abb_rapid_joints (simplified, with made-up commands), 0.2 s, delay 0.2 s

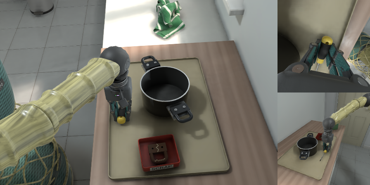R joints 118 33 66 113 109 74 -24, 653 -43 24, 0 0 -100, -99 -11 0, 27. Torso joints 435. Camera 845 -688 836, -13 67 -73, 99 14 -5
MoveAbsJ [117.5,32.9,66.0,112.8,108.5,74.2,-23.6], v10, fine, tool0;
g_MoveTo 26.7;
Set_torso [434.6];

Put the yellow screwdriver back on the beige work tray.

MoveAbsJ [117.6,33.0,66.1,112.9,108.6,74.2,-23.6], v10, fine, tool0;
g_MoveTo 38.8;
